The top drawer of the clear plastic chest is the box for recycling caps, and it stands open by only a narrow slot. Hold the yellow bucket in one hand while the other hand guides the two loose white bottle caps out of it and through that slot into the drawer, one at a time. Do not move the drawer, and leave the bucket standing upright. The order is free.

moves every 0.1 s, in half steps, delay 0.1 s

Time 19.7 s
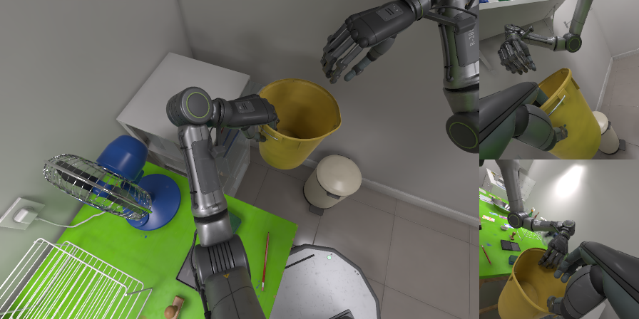C565 R558596355470594486411467469036t518529648i525582649m505583649r485583645l467586630e636604322 L513625331528596506411528464000t518454648i524438649m505439648r485439645l469430629e486619249

R500498498498502498500 Li499521490r501508496
hold
hold
Li502520491
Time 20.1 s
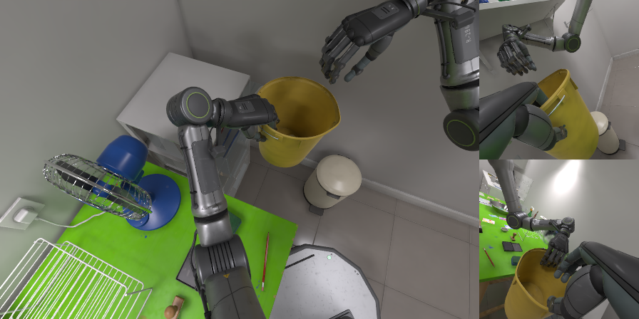C565 R558596355473595483409470471036t518529648i525582649m505583649r485583645l467586630e635603322 L513625331528596506411528464000t517453648i522437650m505439648r485441644l467428629e486619249

hold
hold
R502498496 L502498500
Lt497468485r501505498
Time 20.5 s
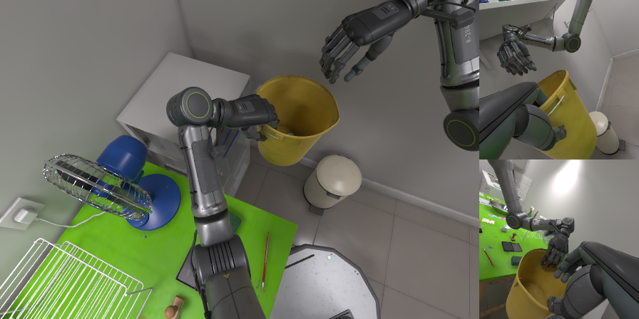C565 R558596355473595483409469472036t518529648i525582649m505583649r485583645l467586630e635603322 L513625331528596506411528464000t516453647i519437649m505439648r485441644l467428629e486619249

hold
hold
hold
R510516486502502506500t500501500i500499500m500499500r500499500l500499500
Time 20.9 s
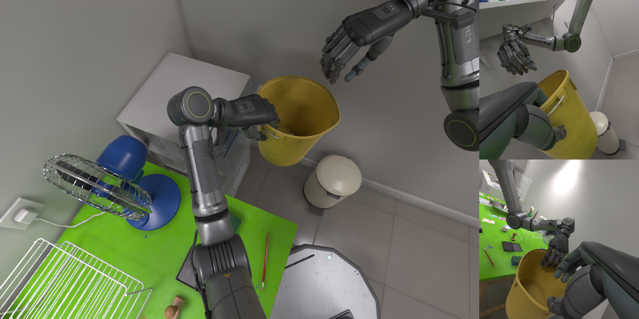C565 R558597355473595483409469472036t518529648i525582649m505583649r485583645l467586630e635603322 L513626331528596506411528464000t516453647i519437649m505439649r485441644l467428629e486619249

R516538478502504510500
R517570474504504512500
R506586476502502510500
R494598482
